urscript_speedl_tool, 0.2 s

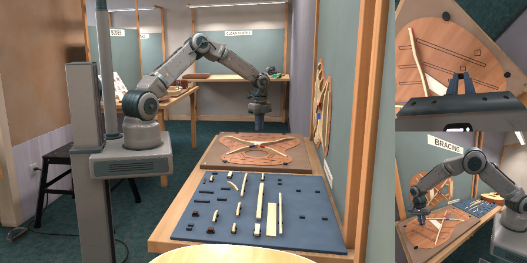R 287 408 1709, -1 100 1, 83 1 55, 13. Base. Camera 482, -1 24 97, 100 3 0

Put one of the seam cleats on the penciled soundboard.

speedl(in_tool([0.010, 0.019, 0.017, 0.03, -0.02, 0.03]), a=5)
rq_move(234)
set_base([0.000, 0.000, 0.00])
